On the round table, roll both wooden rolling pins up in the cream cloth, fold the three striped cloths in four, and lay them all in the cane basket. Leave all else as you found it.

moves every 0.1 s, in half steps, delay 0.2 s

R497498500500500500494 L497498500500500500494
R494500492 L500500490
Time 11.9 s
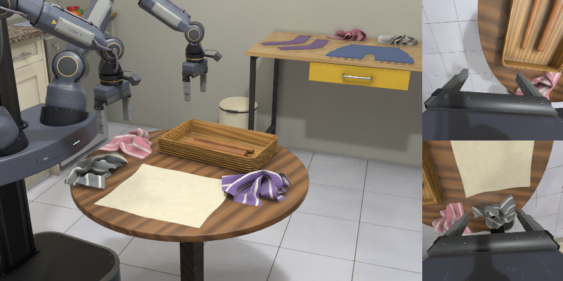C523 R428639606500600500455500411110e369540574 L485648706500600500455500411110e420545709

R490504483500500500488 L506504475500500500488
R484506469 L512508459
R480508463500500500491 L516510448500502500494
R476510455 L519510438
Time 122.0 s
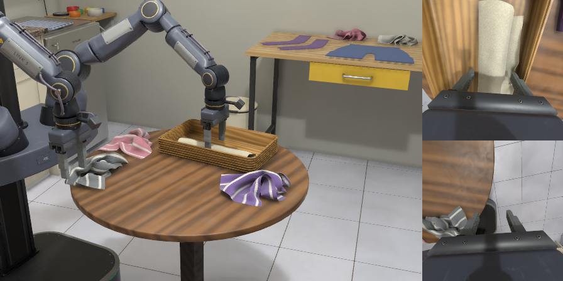C523 R409652556500600500459500409061e352539560 L502672648500600500450500413083e452572691

L499520498
L499516498
L498512501
hold
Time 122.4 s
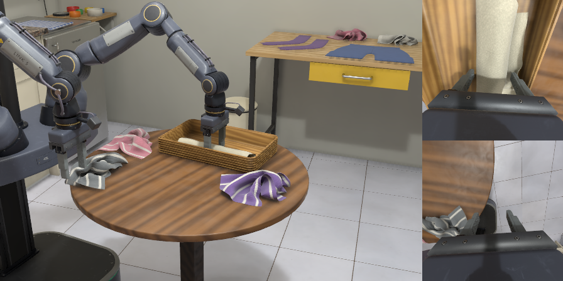C523 R409652556500600500459500409061e352539560 L503677648500600500450500413083e453574690

hold
hold
L499498498500502500495
hold
hold
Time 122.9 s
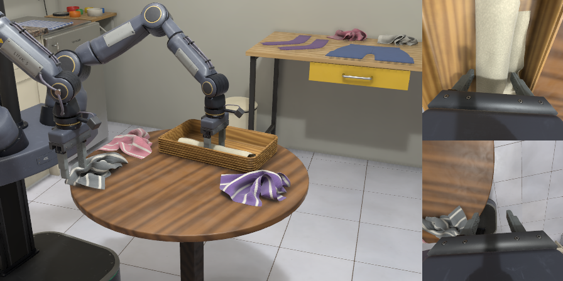C523 R409652556500600500459500409061e352539560 L502679648500600500450500413083e454575690

L498498501500500500495
L498498501500498500495
hold
hold
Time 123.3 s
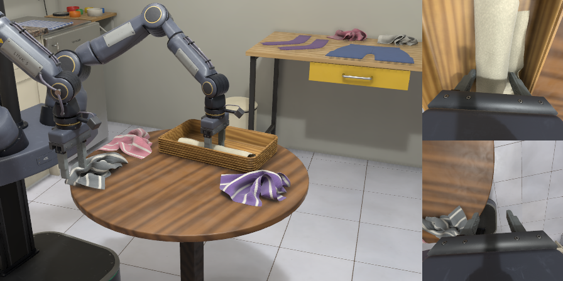C523 R409652556500600500459500409061e352539560 L502679648500600500450500414073e454575690

L498498501500502500495
hold
L498498501500500500497
hold
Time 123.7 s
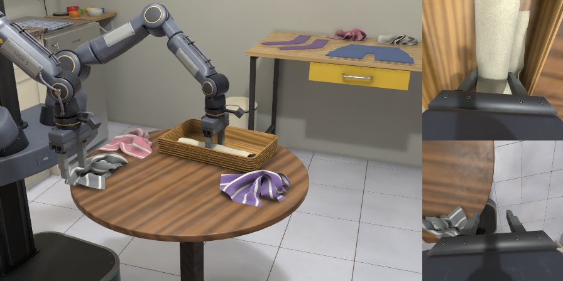C523 R409652556500600500459500409061e352539560 L502679648500600500450500414068e454575690

L497498500499500498495
hold
L498498501500500500495
L500500500
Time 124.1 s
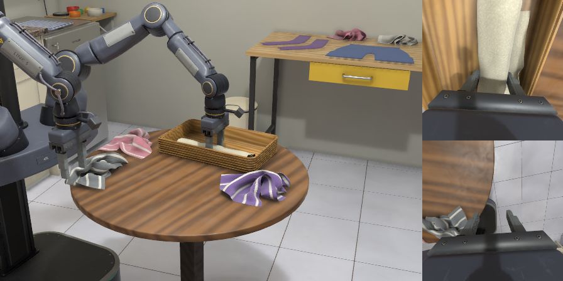C523 R409652556500600500459500409061e352539560 L502679648500600500450500414060e454575690

L499500498500500500495
hold
L497500500500500500495
hold
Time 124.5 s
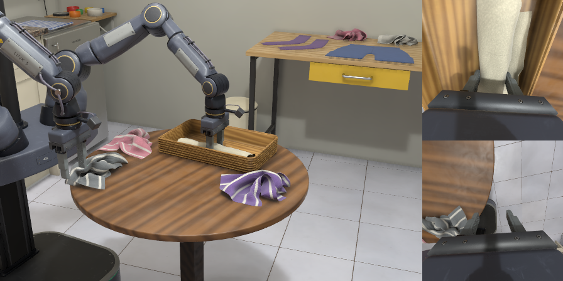C523 R409652556500600500459500409061e352539560 L503679648500600500450500413054e454575690

L498500501500500500495
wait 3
L498492501e500502507
L501486504
L502478506
L503474508500500500504
L503470508
